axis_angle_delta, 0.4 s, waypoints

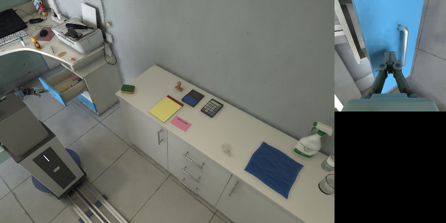R 577 -407 124, 0 -82 -58, 0 58 -82, 0. Base. Camera -1381 -8 1648, 42 -49 -77, -77 -64 -1

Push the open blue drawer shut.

position: 0.5 -1.4 -0.5; rotation: -0.51 0.04 0.86 0.1
